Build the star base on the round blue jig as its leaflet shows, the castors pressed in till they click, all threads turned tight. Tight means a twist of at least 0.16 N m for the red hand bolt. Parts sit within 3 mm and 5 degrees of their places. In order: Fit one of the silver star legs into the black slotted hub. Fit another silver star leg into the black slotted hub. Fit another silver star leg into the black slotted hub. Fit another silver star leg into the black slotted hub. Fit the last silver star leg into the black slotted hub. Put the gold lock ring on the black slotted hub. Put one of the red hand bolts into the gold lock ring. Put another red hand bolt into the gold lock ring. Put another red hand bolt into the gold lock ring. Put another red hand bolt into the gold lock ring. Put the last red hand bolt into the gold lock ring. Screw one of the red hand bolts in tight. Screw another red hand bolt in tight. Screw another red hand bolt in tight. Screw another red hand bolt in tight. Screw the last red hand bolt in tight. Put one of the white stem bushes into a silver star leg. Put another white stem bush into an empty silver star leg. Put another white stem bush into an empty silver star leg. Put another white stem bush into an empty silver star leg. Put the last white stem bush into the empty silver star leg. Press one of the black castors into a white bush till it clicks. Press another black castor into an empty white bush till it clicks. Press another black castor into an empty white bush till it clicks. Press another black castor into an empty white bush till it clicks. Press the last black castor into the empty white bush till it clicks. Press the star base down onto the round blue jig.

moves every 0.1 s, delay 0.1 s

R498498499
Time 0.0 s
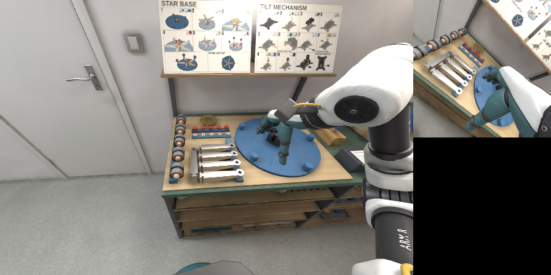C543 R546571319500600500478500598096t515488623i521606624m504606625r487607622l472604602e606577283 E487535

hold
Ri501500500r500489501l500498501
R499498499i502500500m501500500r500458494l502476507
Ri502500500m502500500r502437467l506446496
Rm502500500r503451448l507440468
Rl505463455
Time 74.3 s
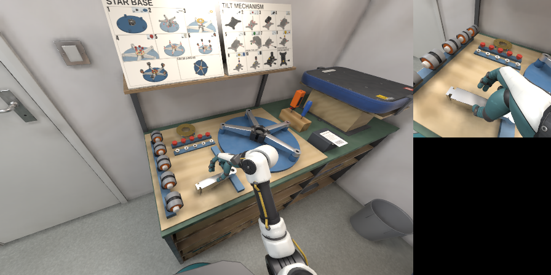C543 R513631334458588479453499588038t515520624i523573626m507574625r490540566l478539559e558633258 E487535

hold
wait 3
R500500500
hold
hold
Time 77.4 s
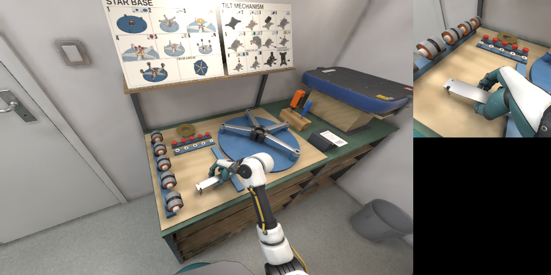C543 R513641334459588477451500587026t515525624i524566626m506566625r490540563l479539556e557634254 E487535

R501473501501501500500r500500497l500500498
R506467505501505500500
R513474511500510500500r500501497l500501498
R519490517500515500500
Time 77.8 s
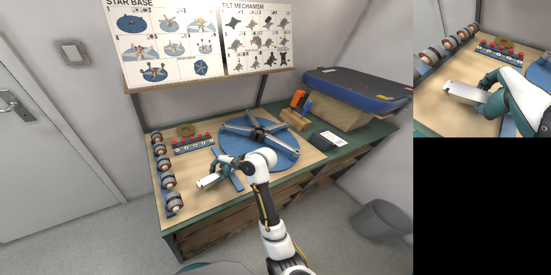C543 R514632335459589479454500589025t514525624i525566626m507566625r490540559l479539554e559633257 E487535

R523501520500519500500
R523500519500521500500t505531488r500501499l500501498
R521495517500521500500
R518494516501520499500
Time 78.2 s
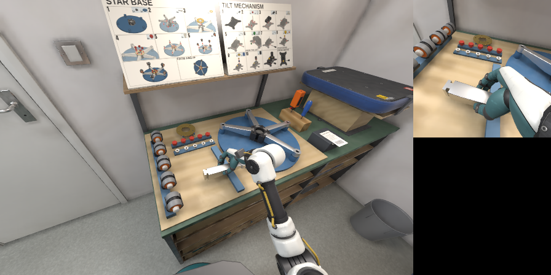C543 R523631343455588489477500597025t514525624i525566626m507566625r490541557l478541552e565631258 E487535

R517494515501520499500t506531489i497483494r499501499
R516494515500520500500
R516493513500520500500
R515494512500520500500
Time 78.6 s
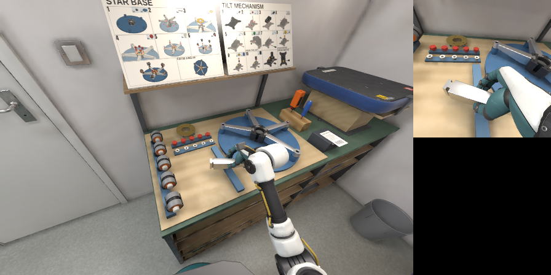C543 R530629350453588503505500600025t515525624i524566626m507566625r490542556l478541551e564631258 E487535

R514494512500521499500
R514493512500520499500
R513493511501520500500
R513494511501520500500
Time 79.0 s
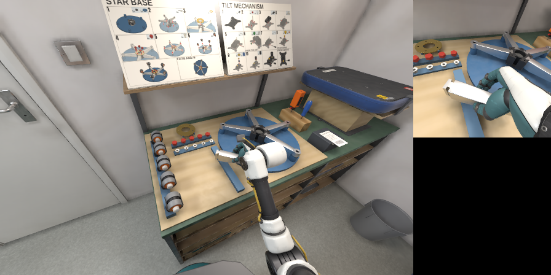C543 R537627356456589515534500594025t515525624i524566626m507566625r490542556l478541551e558632260 E487535

R512494510500520500500
R511493510500520499500
R510493510500521499500
R510493510500521500500
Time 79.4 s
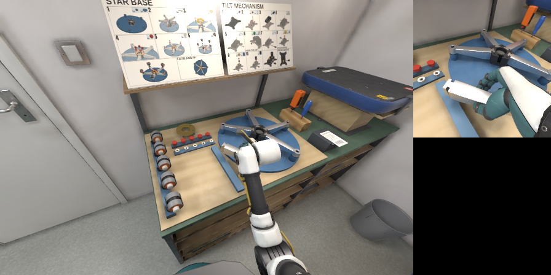C543 R543626361462588527559500581025t515525624i524566626m507566625r489542556l478541551e550632263 E487535

R510494510500520500500
R511494509500520499500
R510494509500520499500
R509493509501520500500
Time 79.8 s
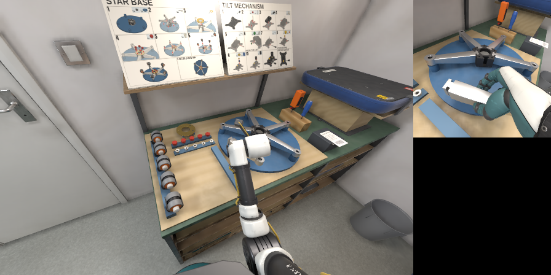C543 R548624366472589537580500561025t515525624i524566626m507566625r490542556l478541551e542630268 E487535

R508493509500520500500
R509493508500520500500
R509493508500520500500
R508494508500520500500
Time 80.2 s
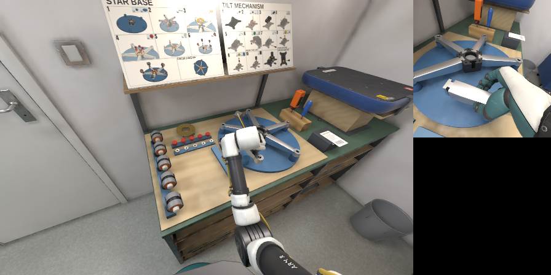C543 R552622370484589544593500536025t515525624i524566626m507566625r489542556l478541551e537626275 E487535

R508493509501520499500
R508493509500521499500
R508493508500521500500
R508493508500520500500
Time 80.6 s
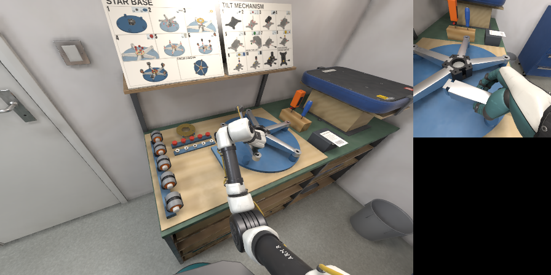C543 R556621374497588547600499507025t515525624i524566626m507566625r490542556l478541551e534621282 E487535

R508494508500520500500t506531488i497482494m498487495r500501499
R508494508500520500500
R507494508501520500500
R507495508501520500500
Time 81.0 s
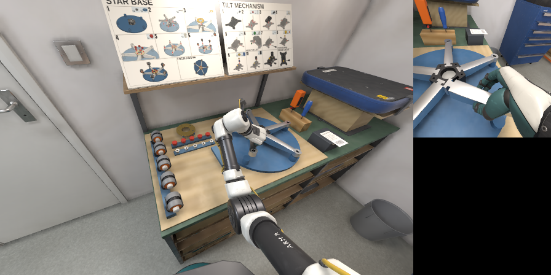C543 R560619378510589545598500478025t516525624i524566626m506565625r490543556l478541551e532613290 E487535

R506498507500518500500
R505503505500514500500
R503506503500509500500
hold
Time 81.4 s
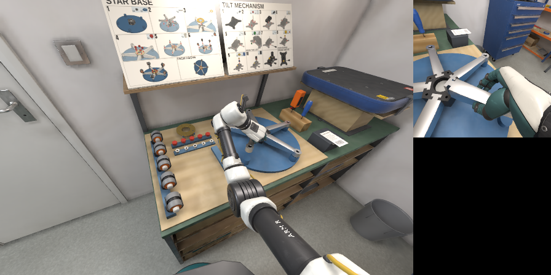C543 R564619381522588542589499455025t517525624i524566626m506565625r490543556l478541551e532605297 E487535

hold
Rt503531488
hold
hold
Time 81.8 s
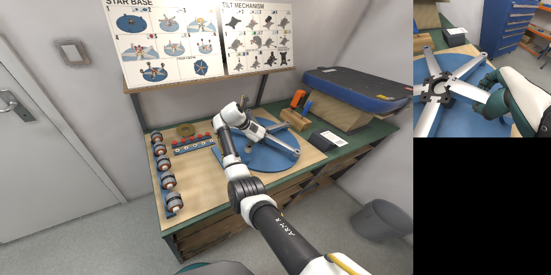C543 R564621382523588541588500452025t516525624i524566626m506565625r490543556l478541551e532604298 E487535

R501498497500498499500
R503498496500497498500
R503499496
R501500498
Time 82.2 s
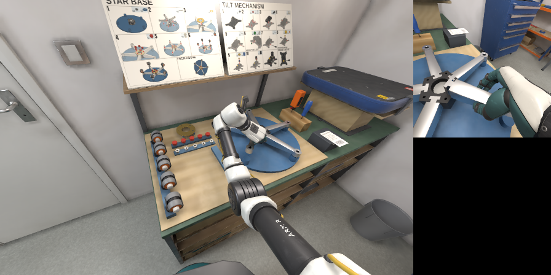C543 R565621381523588541589498454025t516525624i524566626m506565625r490543556l478541551e532605297 E487535

R500503499
R499503499
R499503499
R499503499
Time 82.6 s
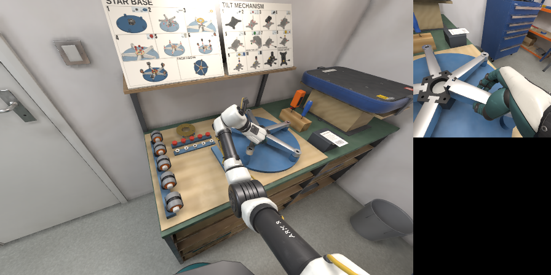C543 R565623381523588541589498454025t516525624i524566626m506565625r490543556l478541551e533606297 E487535

hold
Rt503531489m500488495
hold
hold
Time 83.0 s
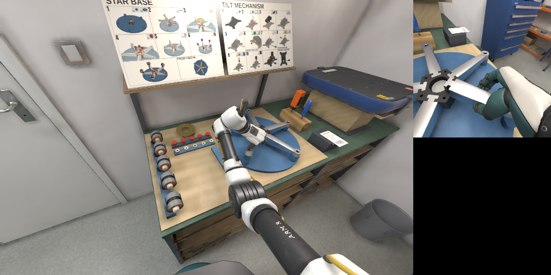C543 R565624381523588541589498454025t516525624i524566626m506565625r490543556l478541551e533607296 E487535

hold
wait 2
R499496498
hold
hold
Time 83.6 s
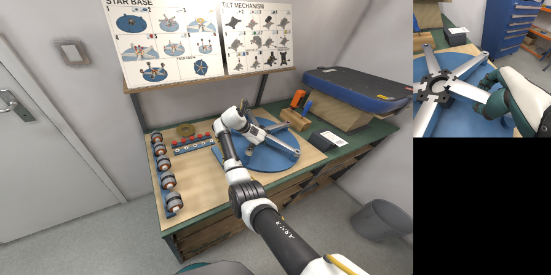C543 R565624381523588541589498454026t516525624i524566626m507565625r490543556l478541551e533607296 E487535

hold
R498500499497500502500
R498504500494500504500t502531489i497481493m499488496
R499507500494500504500
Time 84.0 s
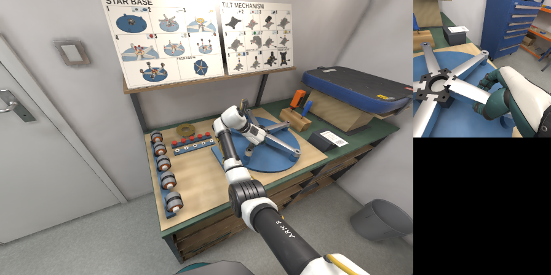C543 R565625381522589539589498454026t516525624i524566626m507565625r490543556l478541551e533606297 E487535

R500511499495500503500
R500512499
R499514499
R499517499501499499500
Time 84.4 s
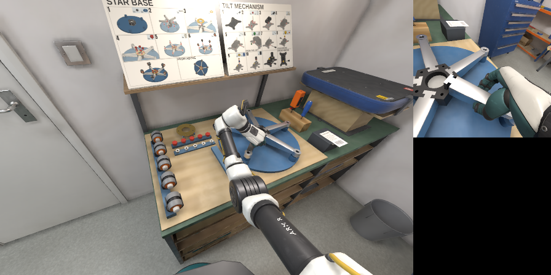C542 R565627382520592535588499453025t516526624i523566625m506565626r490543556l478541551e534604300 E487535

R499519498503499498500t500530489m500488495
hold
R499511499t501531489i499483495m499486494
hold
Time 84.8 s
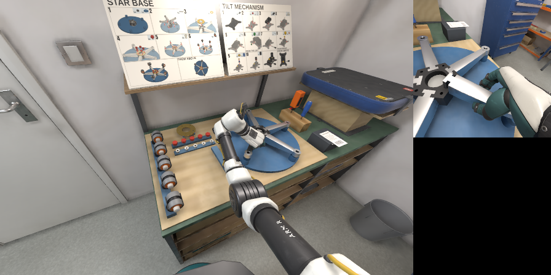C542 R566630382521590538589499454025t517525624i523566625m507565625r490543555l478541551e534606298 E487535

hold
R499505499500500500500
R499500498
R500496499498499501500
R500493499495499502500
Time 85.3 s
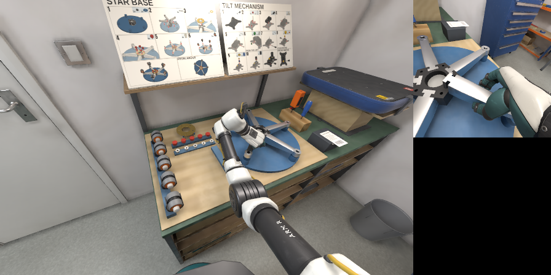C543 R565629381521590538589499454025t517525624i524566626m506565625r490543556l478541551e533606297 E487535

R501492500493499503500
R500493500493500503500
R500494499496500502500
hold
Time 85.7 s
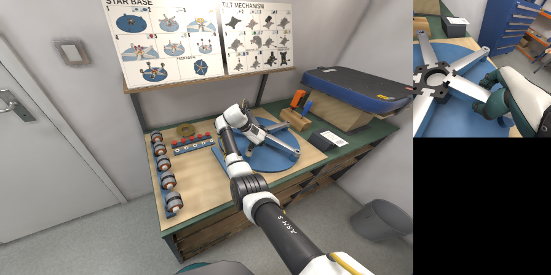C543 R565628381517594529589498455025t517525624i524566626m506565625r490543556l478541551e534602300 E487535

hold
hold
R499498499498500501500
R499500499497500502500
R499502499496500503500
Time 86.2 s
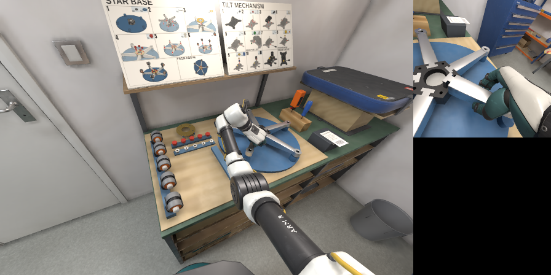C543 R565628381516595528589498455025t517525624i524566626m506565625r490543556l478541551e534601301 E487535

R499504499496499503500
R499505499
R499506499
R499504499
